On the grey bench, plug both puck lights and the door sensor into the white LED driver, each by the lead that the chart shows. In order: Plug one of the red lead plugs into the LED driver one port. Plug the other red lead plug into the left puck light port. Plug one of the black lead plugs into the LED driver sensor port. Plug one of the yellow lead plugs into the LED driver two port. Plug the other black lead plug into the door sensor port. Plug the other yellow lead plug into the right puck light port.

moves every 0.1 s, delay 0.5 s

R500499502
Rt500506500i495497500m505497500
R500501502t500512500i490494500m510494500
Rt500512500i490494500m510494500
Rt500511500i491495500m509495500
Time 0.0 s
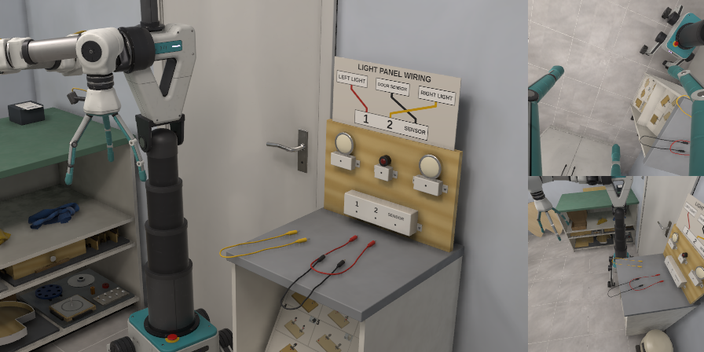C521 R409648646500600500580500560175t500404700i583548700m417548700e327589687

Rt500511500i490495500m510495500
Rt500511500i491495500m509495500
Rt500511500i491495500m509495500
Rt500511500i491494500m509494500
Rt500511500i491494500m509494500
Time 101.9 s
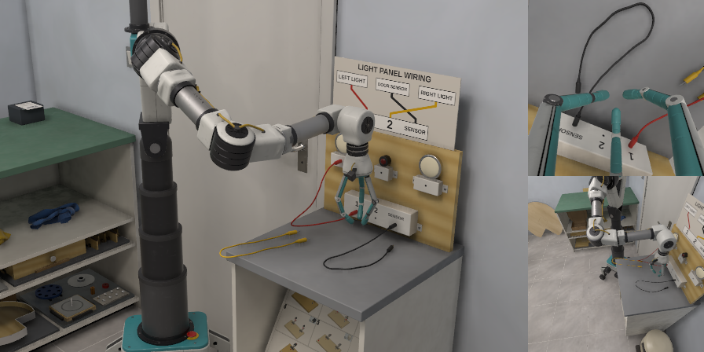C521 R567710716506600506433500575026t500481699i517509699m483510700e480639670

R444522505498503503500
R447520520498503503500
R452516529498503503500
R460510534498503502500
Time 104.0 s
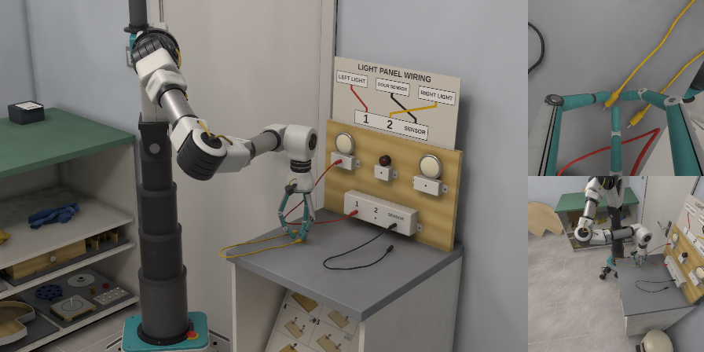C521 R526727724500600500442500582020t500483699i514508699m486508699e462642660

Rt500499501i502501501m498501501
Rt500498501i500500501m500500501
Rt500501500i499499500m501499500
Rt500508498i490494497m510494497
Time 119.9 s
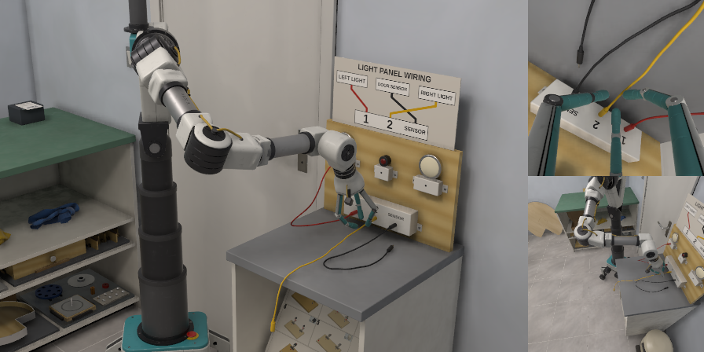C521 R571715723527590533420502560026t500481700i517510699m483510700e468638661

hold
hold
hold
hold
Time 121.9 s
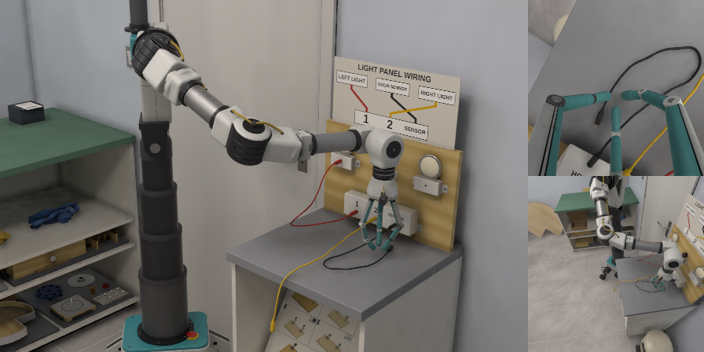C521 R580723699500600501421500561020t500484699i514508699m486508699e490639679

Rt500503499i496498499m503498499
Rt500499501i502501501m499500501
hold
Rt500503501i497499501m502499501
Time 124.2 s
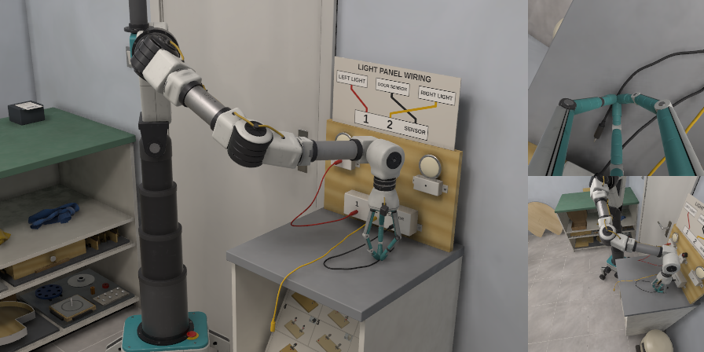C521 R581729697500600499421501561000t500496701i504504701m496504701e491642682

R507500479500512500500
R505499481500511500500
R503499486500508500500t500513494i486489493m514489493
Rt500502497i496496496m504496496
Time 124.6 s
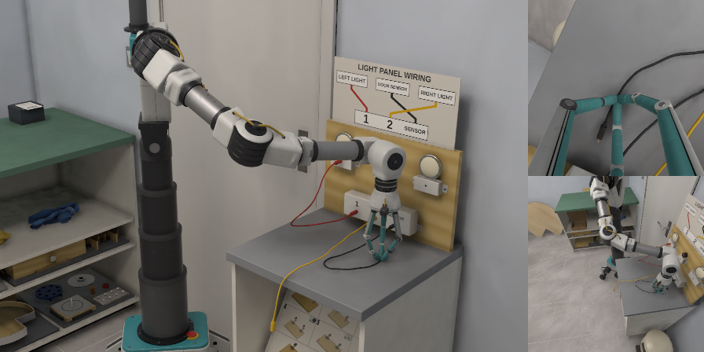C521 R582729695500600500425500566000t500497701i504505701m496505701e491642683

Rt500489498i509503498m492502498
R499499499t500485499i513505499m487505499
Rt500485501i513506501m488506501
Rt500493501i506503501
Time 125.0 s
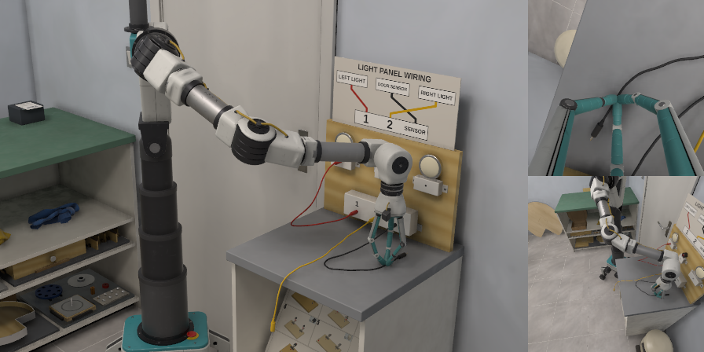C521 R585729688500600500433500575000t500497701i504505701m496505701e493641684

Rt500499500m498501500
hold
R498494503
R497488505
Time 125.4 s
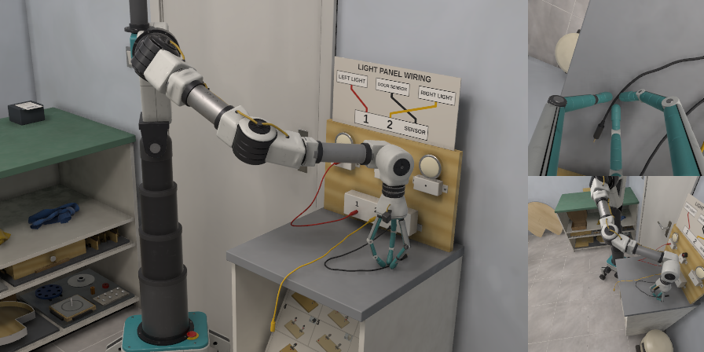C521 R585730686500600500435500576019t500484699i514508699m487508699e494641685

R496481508
R495478509
R495480509
hold
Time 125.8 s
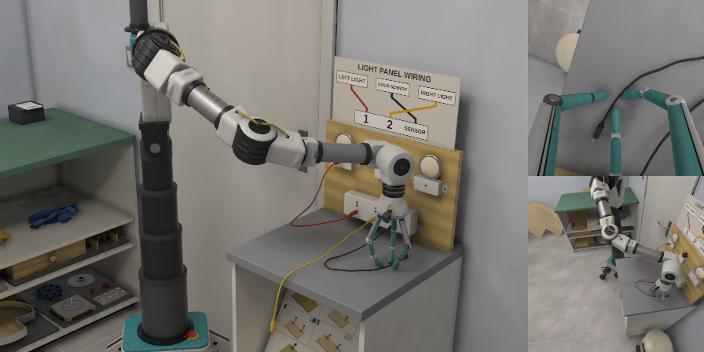C521 R585730686500600500435500576026t500481699i517510700m483510699e494641685

R498493503
hold
hold
hold
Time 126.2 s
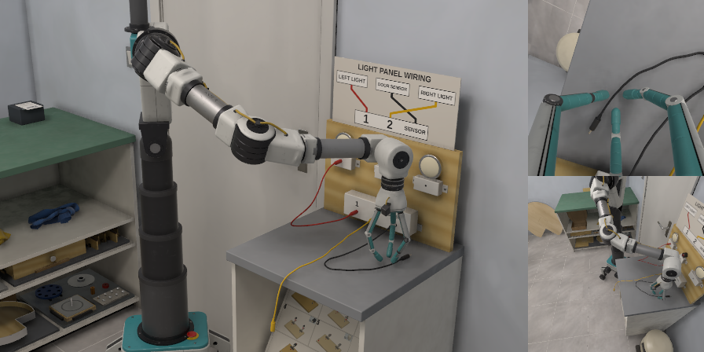C521 R584725688500600500435500576026t500481699i517510700m483510699e493639683

hold
hold
R498498501
hold
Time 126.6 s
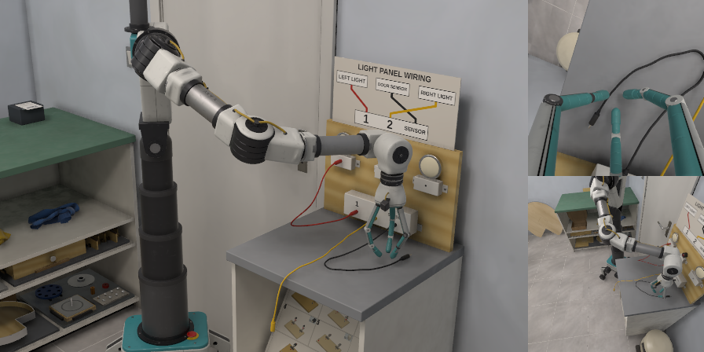C521 R584723689500600500435500576026t500481699i517510700m483510699e492639682

hold
R498498501
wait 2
R504495505500498500500
R510492509500496500500
R519488515500493500500
R524488518499491500500
R526494520499490499500
R523504518499490499500
R516512513500492499500
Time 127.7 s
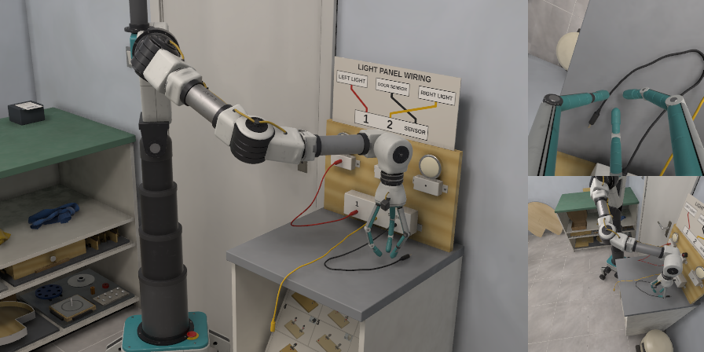C521 R585722690500600500435500576026t500481699i517510700m483510699e492639682

R510514509
R504510505
hold
hold
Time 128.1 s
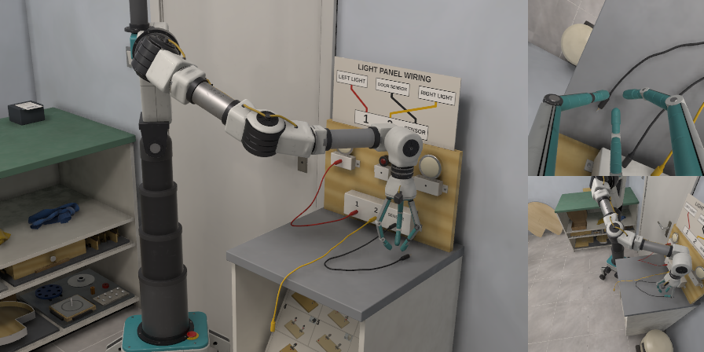C521 R592720695500600500428500569026t500481699i517510700m483510699e499637689

hold
hold
R499503500500499500500t500502500i498499500m502499500
R499507500t500504499i494497498m505497499
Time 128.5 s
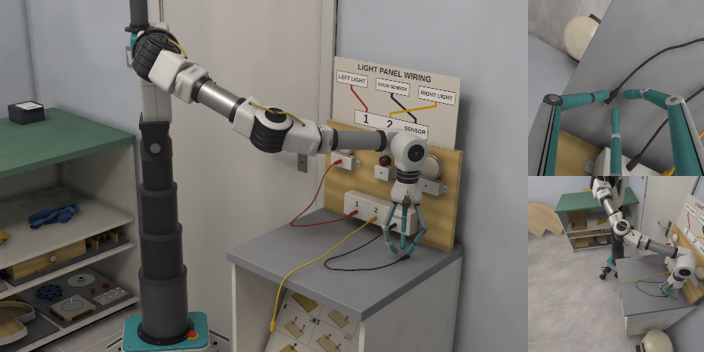C521 R596724698500600500424500565026t500481699i517510700m483510699e504637698

R499511501t500501500i499500500m501500500
R498511501
R498510502i502501501
R498507501t500501500i499499500m501499500
R498506501t500504499i494496498m505497499
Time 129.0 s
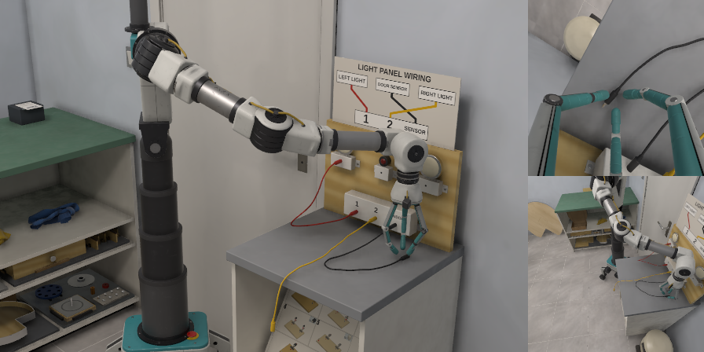C521 R597725697500600500424500565025t500481699i517509700m483509699e504637698

R497504501499500500500t500501500i499499500m501499500
R497503501t500504499i494497499m505497499
Rt500509497i489494496m510494496
Rt500512496i486492494m514492494
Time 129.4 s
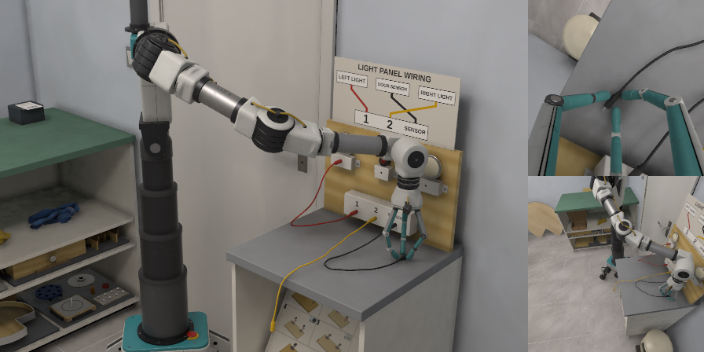C521 R597729697500600500423500564022t500482699i515509699m485509699e505638701

Rt500513496i488492495m513492495
R496502502t500515495i488489494m512490494
Rm511489495
Rt500516495i488488494
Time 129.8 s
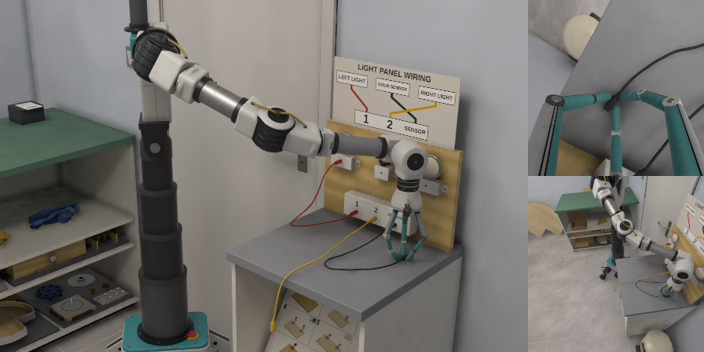C521 R597730697500600499423501564016t500484699i512507698m488507698e506638702

Rm511488495
hold
hold
R496496502i489488494m510488495
R496490502
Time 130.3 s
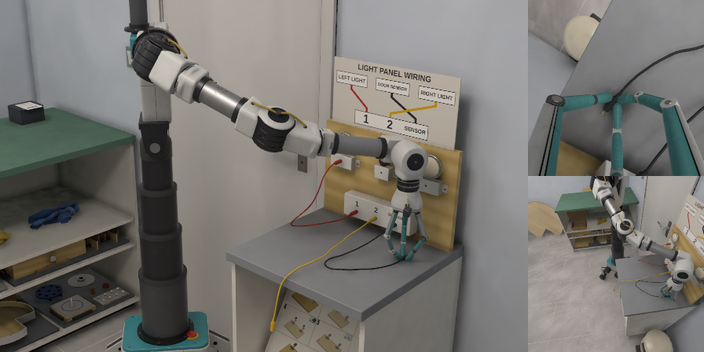C521 R597730697501600499423501564006t500487698i505505697m494505696e506638703

R496482502i489487494m509487494
R495473503501500500500t500512496i496491498m502491498
R491466505501499499500e491491474
R486462510502498499500t500514496
R478459514502498498500i496491497
R471458520503497498500
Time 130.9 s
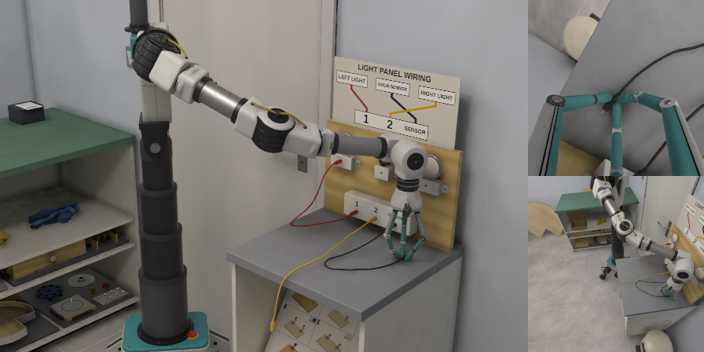C521 R597729697500600499423501564006t500487698i505505697m494505697e505639702

R465457524503497498500t500515495m504490497
R461458527503497498500t500517494i493489495m506488496
R459459529503497498500t500518493i491487494m508487495
R458461531503497498500t500519492m509486494
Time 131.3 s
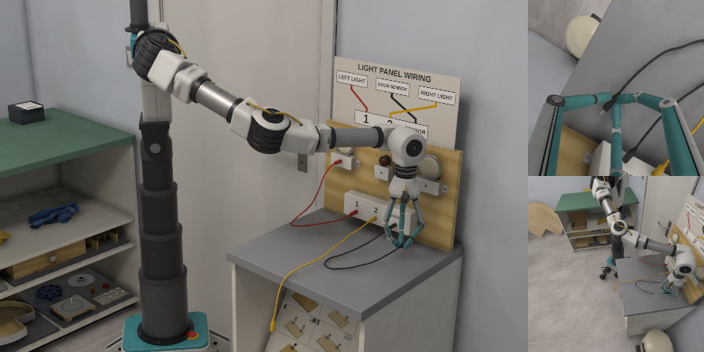C521 R595720699501600500423501563007t500486698i506504697m493505697e502637694

R459461532504497498500t500518493i491487494m508486494
R462461534504497498500t500517494
R469463536503497498500
R478466537503497498500i492487495m507486495
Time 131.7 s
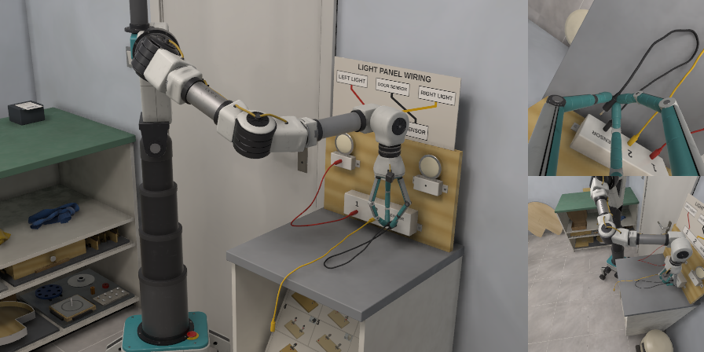C521 R585707707504600503421502561006t500486698i506504697m493504697e493635681

R492473536t500512496i499491498m500491498
R504481532502498499500
R511488527t500513496
R513492521t500516494
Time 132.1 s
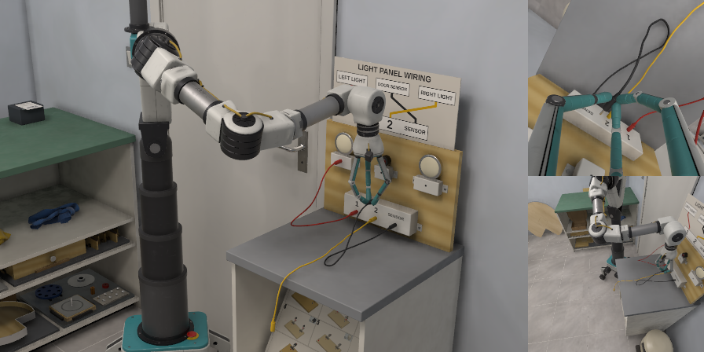C521 R573694717508599507419502559006t500486698i505504697m494504697e486633672

R509495513
hold
Rt500514495m502491498
hold
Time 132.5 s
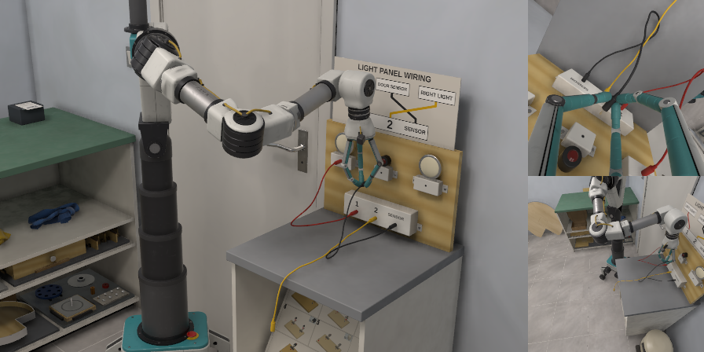C521 R570686728509599509418502557007t500486698i506504697m493504697e487632672

hold
R503499505500500499500
R507499509
R509500512
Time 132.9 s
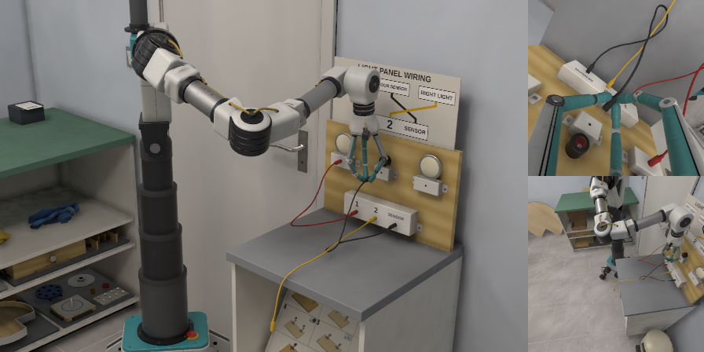C521 R574685732509599510417502556007t500486698i506504697m493504697e491632677

R510499512500500499500
R508499511
R507498509
R505498508
R504498507t500515495
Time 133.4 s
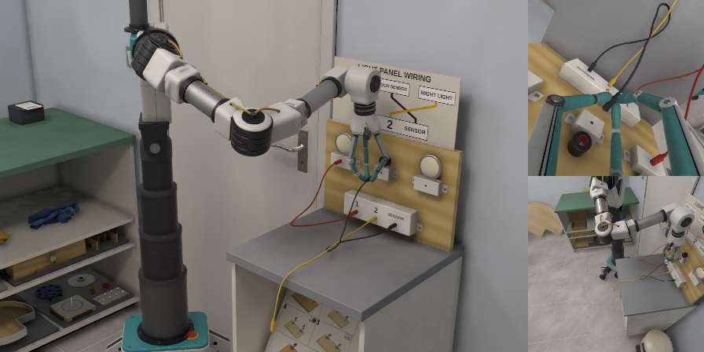C521 R575685733510599510417503556007t500486698i506504697m493504697e492632678

R502498505501500499500
R501497503502500498500
R500495502503500497500
R500494503504500496500
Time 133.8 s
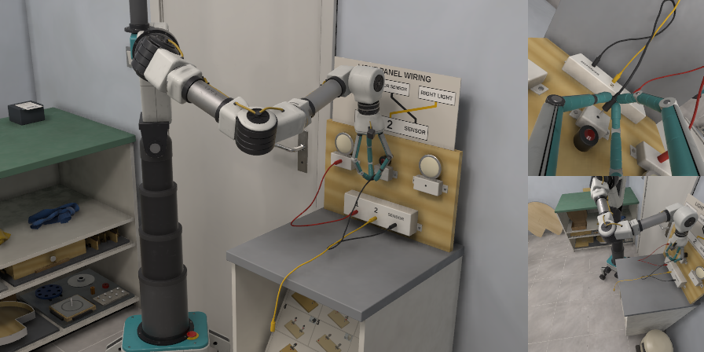C521 R578685736510599510417503556007t500486698i506504697m493504697e495633681

R501494504504500496500
R502495505504499496500t500516494i497490497
R503496506t500518493i494488496m504489497
R503497507502499498500t500520493i491486495m506488496
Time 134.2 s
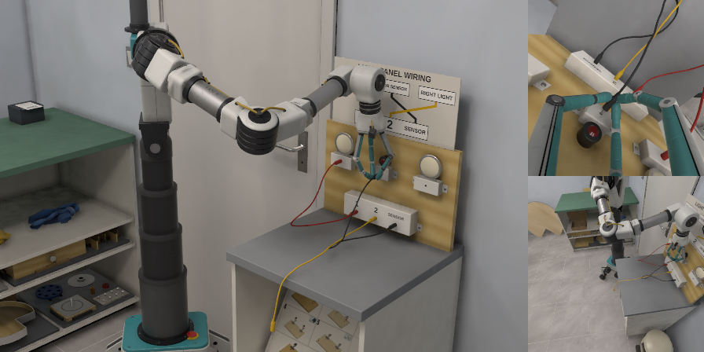C521 R580685737511599511417503556007t500486698i506504697m493504697e495633682

Rt500518493i490486494m507487495
R501498506t500518494
R500498506501500499500m506487495
hold
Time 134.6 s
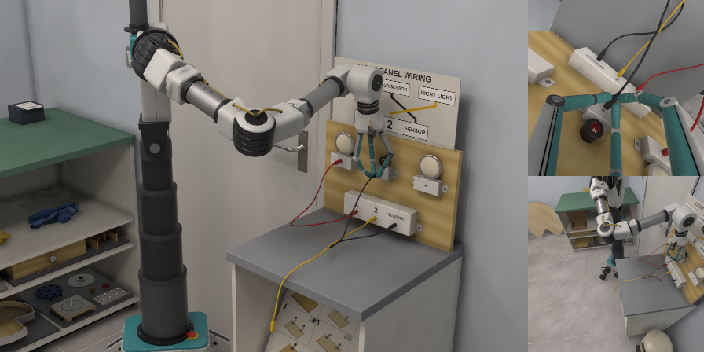C521 R580684738515598515417504556007t500486698i507504697m493504697e494633680

R501498505
Ri491486494m505487496
R500498504502500499500t500509497i495493497m502493498
R498498502504500497500t500500499i499500500m500499500
